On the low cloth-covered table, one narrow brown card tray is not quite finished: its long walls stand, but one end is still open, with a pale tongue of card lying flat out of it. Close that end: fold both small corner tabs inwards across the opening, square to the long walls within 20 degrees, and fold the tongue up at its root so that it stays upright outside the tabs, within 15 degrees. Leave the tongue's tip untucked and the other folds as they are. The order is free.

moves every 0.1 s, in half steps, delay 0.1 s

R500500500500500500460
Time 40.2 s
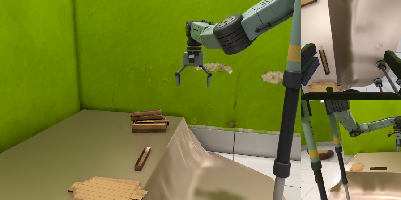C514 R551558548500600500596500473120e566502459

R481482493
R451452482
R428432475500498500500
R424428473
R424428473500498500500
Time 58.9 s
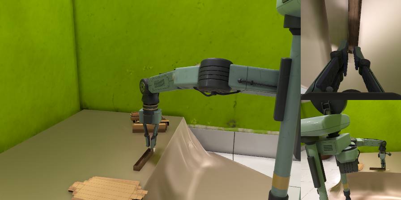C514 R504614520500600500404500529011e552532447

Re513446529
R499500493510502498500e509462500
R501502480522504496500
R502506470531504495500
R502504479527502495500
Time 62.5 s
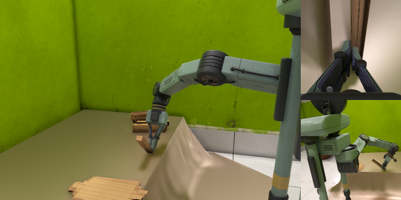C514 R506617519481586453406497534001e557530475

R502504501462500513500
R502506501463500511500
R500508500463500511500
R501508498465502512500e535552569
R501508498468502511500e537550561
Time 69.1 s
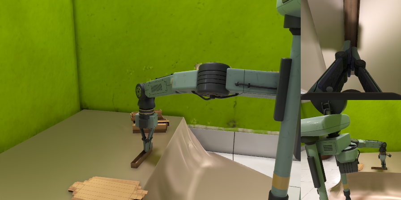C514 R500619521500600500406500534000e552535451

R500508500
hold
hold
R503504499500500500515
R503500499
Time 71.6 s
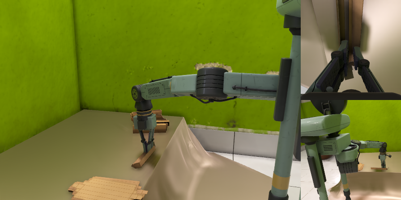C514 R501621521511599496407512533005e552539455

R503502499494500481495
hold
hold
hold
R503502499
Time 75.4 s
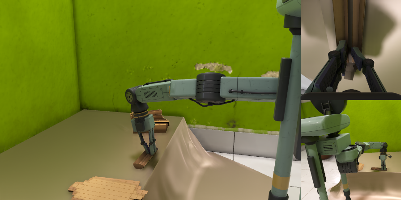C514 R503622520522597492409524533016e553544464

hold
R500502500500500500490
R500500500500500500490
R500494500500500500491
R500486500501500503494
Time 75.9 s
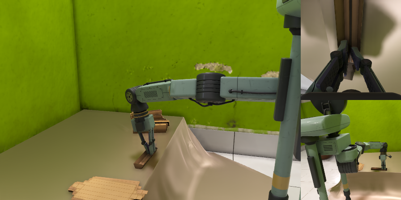C514 R503622520523597492409524533008e553544464

R500474500504500513500
R500464500508500524500e495442433
R503462499511500528500e502432425
R506466496511500528500
R505478498507500517500
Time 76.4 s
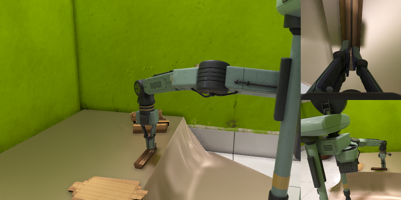C514 R503615520505600498406506534004e552534453

R502490501504500506500
R500500500
hold
R502502505500500500540
R511502532500500500540
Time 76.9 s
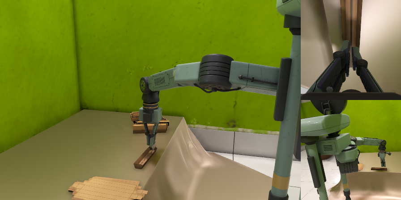C514 R504613520500600500406500534004e552529447

R518504554500508500540
R515504541500544500540
R504502513500582500540e499506511
R500500500500602500540
R500498500500608500537
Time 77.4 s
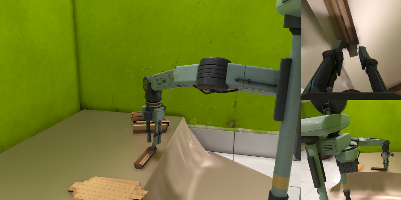C514 R507613528500600500427500568035e552531452

R500502500500606500500e497514496
R500500500500604500500
R500500500500606500500e498510499
R500502500497598501500
R500500500485564504500
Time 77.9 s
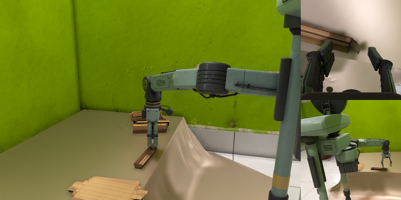C514 R507613528500600500515500599068e552535451

R501500498474524507500
R498500499479504507500
R498500499
hold
hold
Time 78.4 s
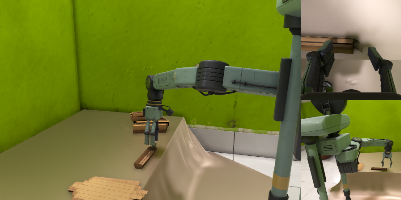C514 R506613528495599487534514593068e553534458

R500522500e500504504
R499540502
R500538500
R499520502
R500510500
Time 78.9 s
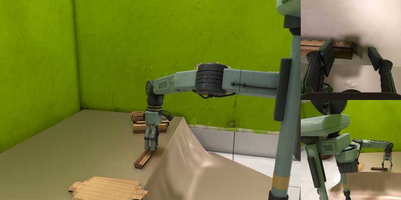C514 R506619528495599487534514593068e552537459

hold
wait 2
R500500500500500500460
R500498500500500500460
R500498500500500500460
R500498500501500498460
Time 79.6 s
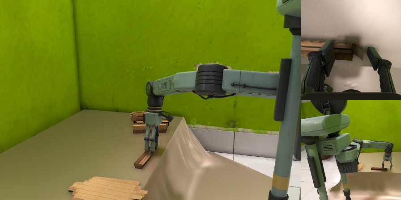C514 R506620528495599486534515593062e552537460

R502498501501500498461
hold
hold
R500502500
hold
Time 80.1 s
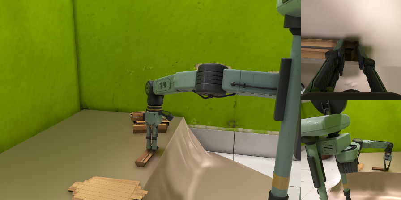C514 R506619528495599487534514593024e552537460

hold
R500500500500500500503
hold
hold
hold
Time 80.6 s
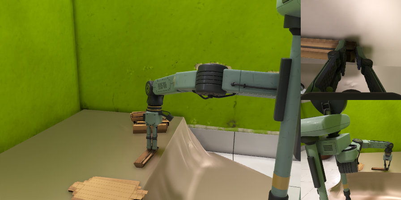C514 R506619528496599487534514593019e552537460

hold
hold
R500500500500500500503
hold
hold
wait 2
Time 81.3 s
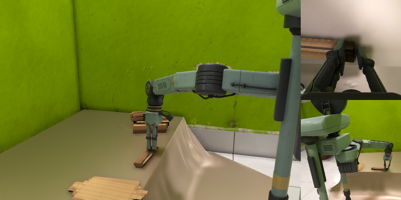C514 R506619528496599487534514593022e552537460

hold
R500494500500500500524
R500484500
R500462500
R500448500
R500460500
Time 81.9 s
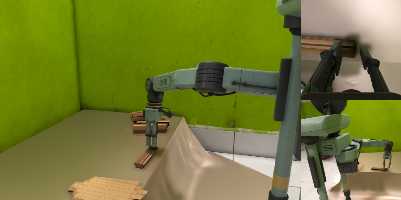C514 R506614528495599487534514593041e552535459

hold
hold
hold
R495506475515500496512e495498451
R491510455527492491500e495504411
R490506462522454496500e497504429
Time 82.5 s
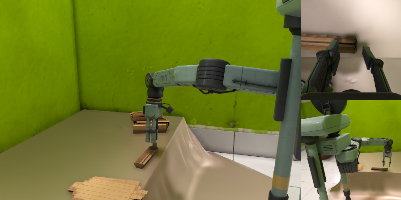C514 R506611526497599490534510593047e552533455

R499504488510416498500e501494476
R501500498503398499500
R498500499500396500500
R498500499500394500500e502486505
R500500500500394500500
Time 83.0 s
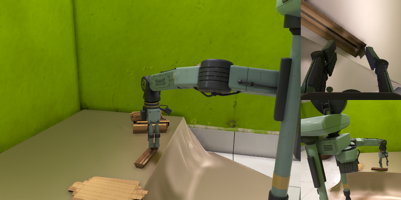C514 R505612522500600500475500597058e552532446

R500498500500394500500
R500500500500402500500e502488505
R500498500500438500500
R500500500500478500500
hold
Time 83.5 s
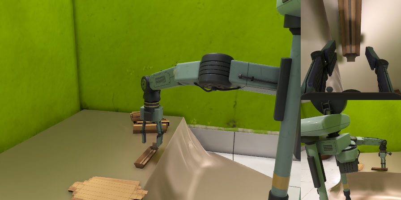C514 R505612521500600500406500535058e553528448

R500500500500500500500
hold
R500502500
R500518500500502500500
R500534500500504500500
R500542500
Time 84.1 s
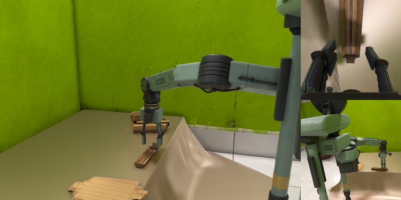C514 R505614521500600500406500535058e552529448

R500538500
R501526498
hold
hold
hold
R500500500500500500462
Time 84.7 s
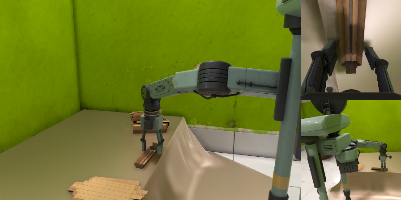C514 R505621521500600500406500535058e552534448

hold
hold
hold
hold
hold
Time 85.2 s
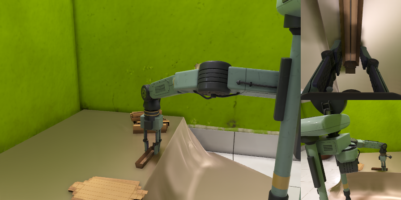C514 R505621521500600500406500535034e552534448

hold
hold
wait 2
R500500500500500500504
hold
hold
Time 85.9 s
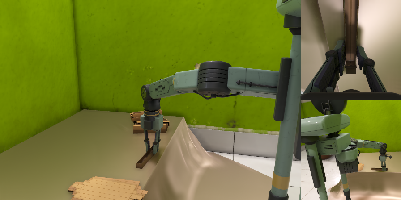C514 R505621521500600500406500535024e552534448

hold
hold
hold
R500500500500500500503
hold
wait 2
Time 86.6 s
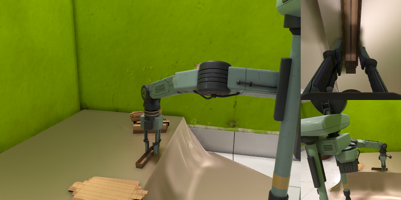C514 R505621521500600500406500535030e552534448

hold
hold
R500500500500500500530
R500498500
hold
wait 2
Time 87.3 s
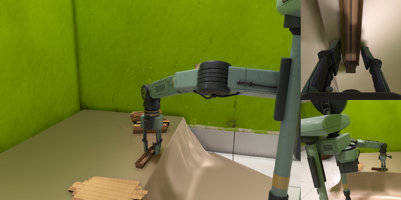C514 R505621521500600500406500535042e552534448

hold
hold
hold
R500498500
R500494500
R500484500
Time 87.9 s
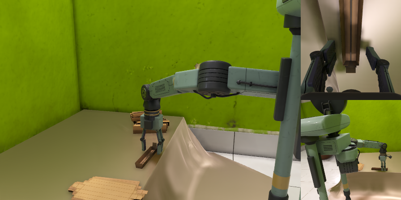C514 R505620521500600500406500535060e552534448

R500472500e503480499
R500460500e504470500
R500450500
R500458500
hold
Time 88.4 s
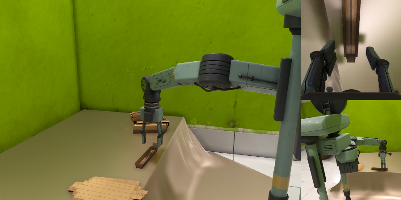C514 R505611521500600500406500535060e553528447

hold
hold
R500500500
R500482500500500500540
R500448500500500500540
R500424500500500500540
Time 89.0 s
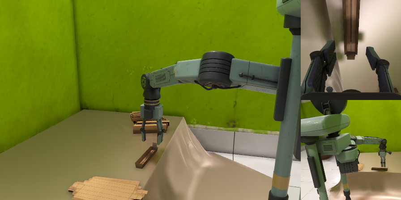C514 R505608521500600500406500535061e553527447

R500418500500500500540e510460498
R500438500500500500540e508466502
R500468500500500500536
R500496500
hold
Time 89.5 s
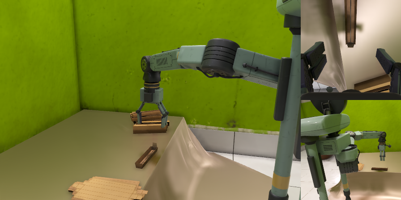C514 R505592521499600500407499536101e555519446

hold
R500500500
hold
hold
hold
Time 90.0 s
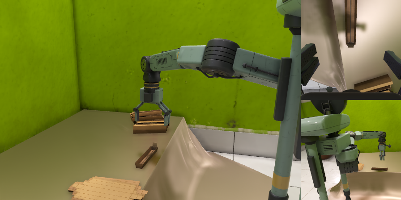C514 R505592521500600500407500535120e555519447

hold
hold
hold
hold
hold
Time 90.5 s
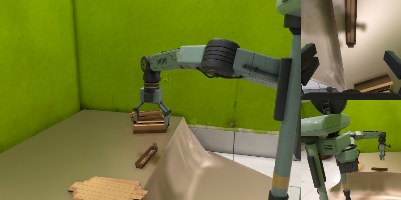C514 R505592521500600500407500535120e555519447

done
